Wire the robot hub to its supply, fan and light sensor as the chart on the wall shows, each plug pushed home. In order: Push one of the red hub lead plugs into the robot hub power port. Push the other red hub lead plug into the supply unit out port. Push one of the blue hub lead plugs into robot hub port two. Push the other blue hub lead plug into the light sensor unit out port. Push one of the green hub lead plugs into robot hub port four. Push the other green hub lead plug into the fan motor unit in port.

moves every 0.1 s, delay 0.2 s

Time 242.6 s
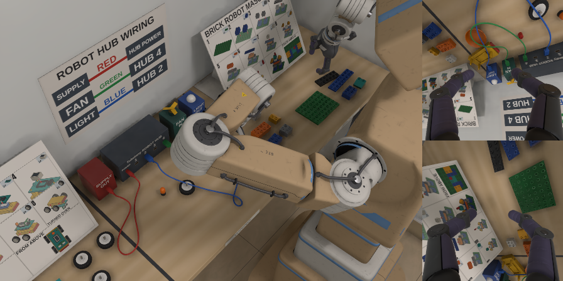C552 R583746525490593536526538411051t500466646i500533646e621649528 L507738448481588543409500459060t500538646i500462647e494662375

done
